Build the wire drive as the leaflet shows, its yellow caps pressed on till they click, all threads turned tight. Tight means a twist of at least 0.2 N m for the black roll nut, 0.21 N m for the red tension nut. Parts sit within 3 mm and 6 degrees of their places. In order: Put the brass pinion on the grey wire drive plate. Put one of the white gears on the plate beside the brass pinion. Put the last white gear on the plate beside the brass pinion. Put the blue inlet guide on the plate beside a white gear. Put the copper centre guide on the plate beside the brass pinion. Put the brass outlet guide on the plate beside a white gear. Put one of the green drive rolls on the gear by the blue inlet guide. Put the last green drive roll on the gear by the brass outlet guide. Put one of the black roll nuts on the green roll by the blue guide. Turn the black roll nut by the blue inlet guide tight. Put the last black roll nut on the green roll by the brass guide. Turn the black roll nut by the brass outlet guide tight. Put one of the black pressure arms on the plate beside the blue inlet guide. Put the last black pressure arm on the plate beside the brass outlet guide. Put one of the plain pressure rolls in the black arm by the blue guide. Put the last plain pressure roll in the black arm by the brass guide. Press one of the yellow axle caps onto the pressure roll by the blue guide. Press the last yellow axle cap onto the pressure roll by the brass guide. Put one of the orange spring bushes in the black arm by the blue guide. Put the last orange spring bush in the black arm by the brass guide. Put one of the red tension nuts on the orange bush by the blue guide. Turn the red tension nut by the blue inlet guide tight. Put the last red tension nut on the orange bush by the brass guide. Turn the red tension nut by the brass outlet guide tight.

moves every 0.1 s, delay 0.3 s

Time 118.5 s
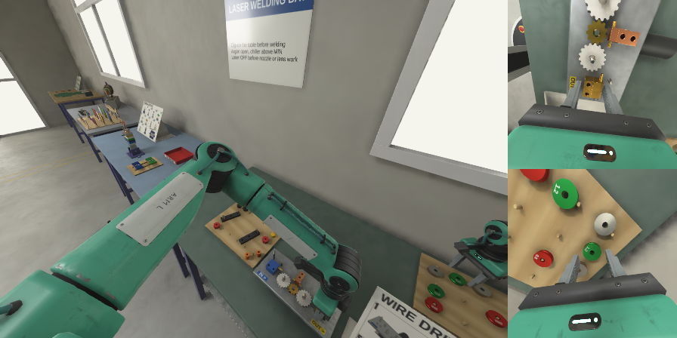C533 R676664329500600500488500599051e653565248 L548656305500600500568500573039e474558342

L498486500
R498500499500499500477 L496476503e494483501
L489471515
L482472528501499500500
L476481537
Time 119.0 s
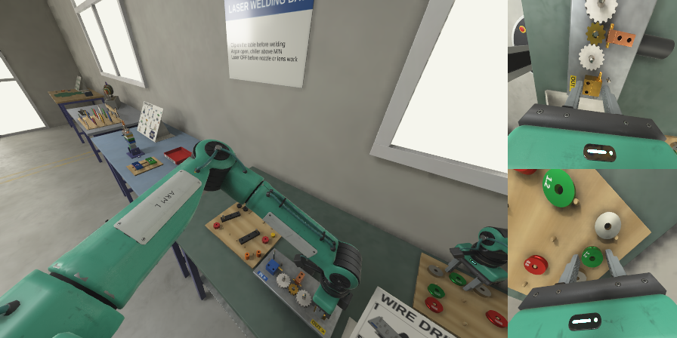C534 R677669329500600500488500599050e652569250 L548653305500600500568500573039e473557342

L474491541500499499500
L473497543
R499496499 L473500543500499500500e469499504
R496486498500501500500 L474501542
R491477498500502500500 L474501542500499500500
